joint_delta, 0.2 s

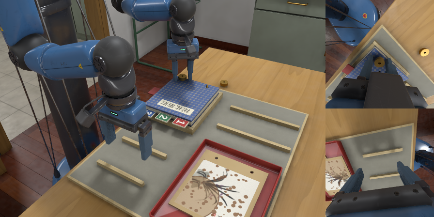R joints 5 -5 115 0 -109 -96, 399 -241 92, 1 0 -100, -100 -2 -1, 93. L joints -19 -14 118 0 -104 143, 333 127 66, 0 0 -100, 83 56 0, 37. Torso joints 743. Base. Camera 747 -600 558, -45 66 -60, 84 54 -4

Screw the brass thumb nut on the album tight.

L500500499500500555482 B500500500
